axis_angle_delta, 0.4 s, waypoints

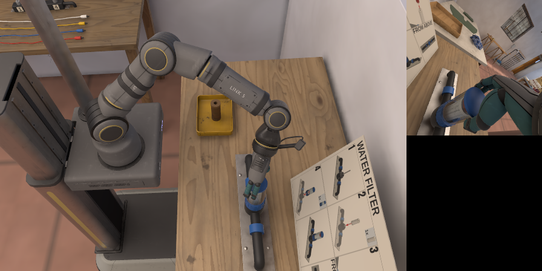R 464 -169 172, 0 0 -100, -52 -85 0, 49, tips 1 8 103, 19 71 105, 2 69 105. Base. Camera 364 -583 1053, -4 55 -83, 100 -2 -6

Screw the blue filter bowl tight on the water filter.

position: 0.0 0.0 4.4; rotation: -0.02 0.00 1.00 2.2; gripper: 8.1; thumb: 1.0 -1.6 0.1; index: -0.1 1.5 0.0; middle: 0.1 1.7 0.0
base: 0.0 0.0 0.0
